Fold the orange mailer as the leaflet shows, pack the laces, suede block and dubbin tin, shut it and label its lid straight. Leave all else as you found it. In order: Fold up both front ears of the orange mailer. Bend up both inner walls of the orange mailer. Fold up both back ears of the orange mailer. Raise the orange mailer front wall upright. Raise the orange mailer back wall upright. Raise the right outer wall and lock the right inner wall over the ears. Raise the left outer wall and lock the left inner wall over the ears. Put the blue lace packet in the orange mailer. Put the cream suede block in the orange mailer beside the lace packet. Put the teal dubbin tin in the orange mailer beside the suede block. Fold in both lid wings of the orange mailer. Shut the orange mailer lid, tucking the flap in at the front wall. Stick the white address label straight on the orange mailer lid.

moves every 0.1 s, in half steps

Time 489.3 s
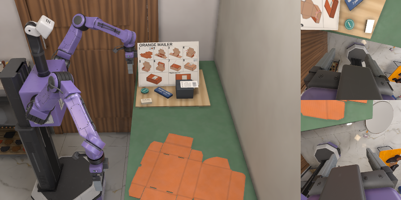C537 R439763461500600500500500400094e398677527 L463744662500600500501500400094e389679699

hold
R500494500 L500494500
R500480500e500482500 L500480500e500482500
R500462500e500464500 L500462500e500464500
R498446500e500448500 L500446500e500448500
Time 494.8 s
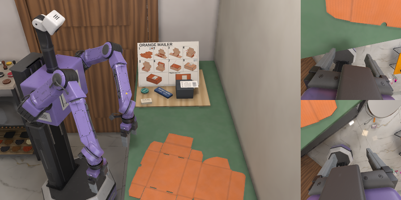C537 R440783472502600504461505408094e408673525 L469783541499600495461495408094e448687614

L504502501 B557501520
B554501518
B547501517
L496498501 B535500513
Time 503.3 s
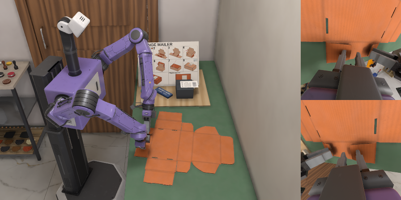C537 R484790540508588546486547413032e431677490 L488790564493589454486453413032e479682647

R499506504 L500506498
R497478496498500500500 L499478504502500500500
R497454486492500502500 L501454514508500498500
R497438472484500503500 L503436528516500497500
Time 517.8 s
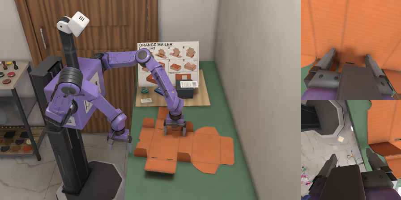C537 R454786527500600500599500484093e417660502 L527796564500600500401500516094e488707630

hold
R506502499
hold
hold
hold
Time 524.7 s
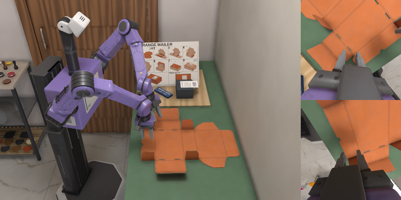C537 R490773536509600499598491484036e428666505 L503772573532593481425513435032e464665642

Le511510524
Le547542552
Le561560563
L498500500498494498500e551556553
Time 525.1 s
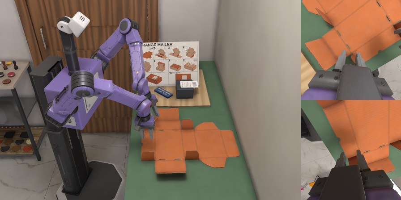C537 R490773536509600499598491484036e428666505 L500772574534592481430512430032e468669648

L484500501493482493500e521526524
L470500502488470490500e492492491
L462502502486460489500e475470466
L460504502484456489500
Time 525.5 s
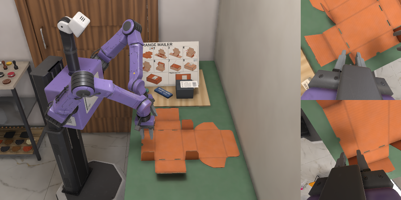C537 R490773536509600499598491484036e428666505 L497772574541589482441511420032e470670649

L460506502484456489500
L460508504484456489500
L460508504484456489500
L460508504484456489500
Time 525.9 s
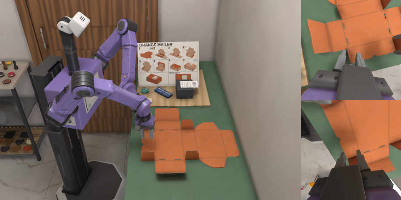C537 R490773536509600499598491484036e428666505 L491773574550585484460507409032e464665639

L460506502483456487500e464484432
L460508504483456487500
L464514503484456489500
L474522503486460491500
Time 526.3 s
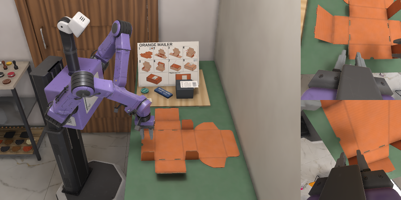C537 R490773536509600499598491484036e428666505 L484775575560580491487499401032e458663628

L498536500489472494500
L518544498493484495500
L529544500
L526534499
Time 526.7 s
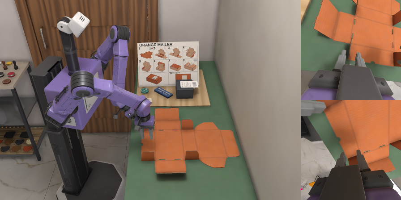C537 R490773536509600499598491484036e428666505 L485781575563577495500494400032e457666618

L516522501
hold
hold
L500500500500500500492
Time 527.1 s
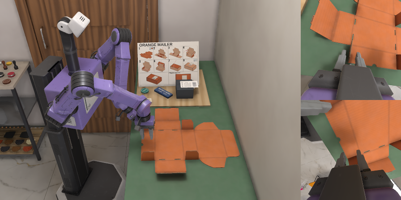C537 R490773536509600499598491484036e428666505 L487784575563577495500494400032e458667617

hold
hold
hold
L500498500500500500476
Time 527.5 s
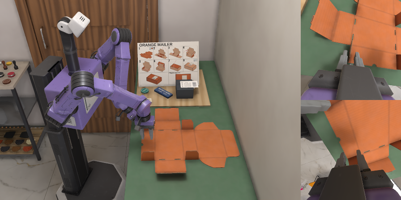C537 R490773536509600499598491484036e428666505 L487784575563577495500494400024e458667617

hold
hold
L500500500
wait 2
L501500504500502502500
L502498512501508506500e516498529
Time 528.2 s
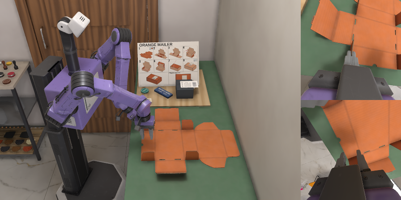C537 R490773536509600499598491484036e428666505 L487784575563578495500494400002e458667617

L507496523500514512500
L513492532502520522500
L517490533504522530500
L522488528505520538500
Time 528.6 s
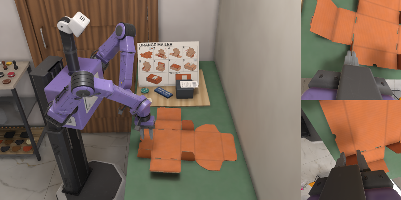C537 R490773536509600499598491484036e428666505 L489782580552585490489495401002e463666630

L522488518504514542500
L524488506505508546500
L526490497505504548500
L526492495508502549500
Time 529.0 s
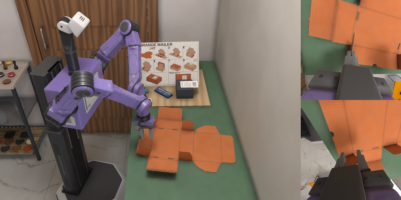C537 R489773536509600499598491484036e428666505 L493780581529595491486494401002e468668644

L526494495508502549500
R503500505 L526498497508500549500e554568538
R502500510 L526498495508500549500e551570522
R504500518 L526500497508500549500e548570507
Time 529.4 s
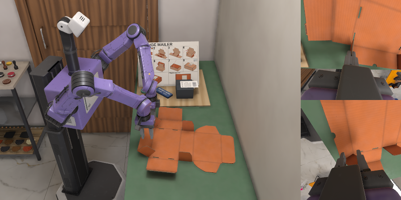C537 R490773537509600499598491483036e428666505 L498779580502600495488495401002e476678651

R504500522 L526502497508500549500e543566491
R505500524 L526506497508500549500e540564478
R505500526 L526508495508500549500e536564466
R505500526 L526510495510502549500e534566457
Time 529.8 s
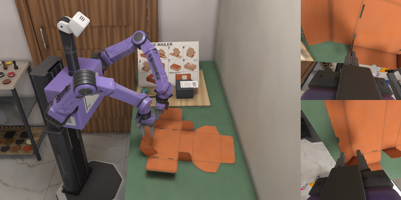C537 R490773540509600498598491484036e429666508 L502779580478597498489496401002e483688649

R505500524 L526512495509502547500e531568449
L524514495509500547500e528572444
L524516495509500547500
L522518496509500547500
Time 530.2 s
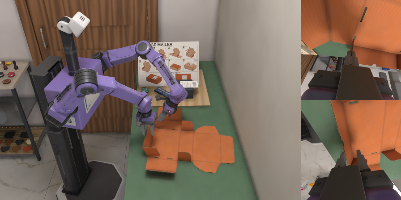C537 R491773543509600498598491484036e430666510 L506781579452588503490497401002e487700641

L521518494509500545500
L517518495508500539500
L514516497506502531500
L508512498
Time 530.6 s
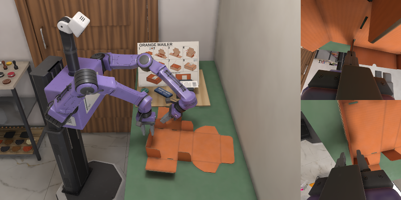C537 R491773543509600499598491484036e430666510 L509783578432573506490499400002e489714629

hold
hold
hold
hold
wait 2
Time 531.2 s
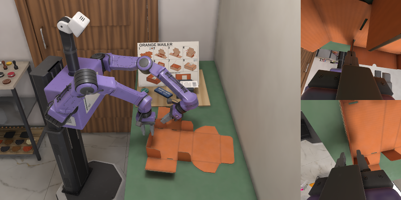C537 R491773543509600499598491484036e430666510 L510783578430571506490499401002e488717626

R498500500
hold
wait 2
R502508502
R502520502
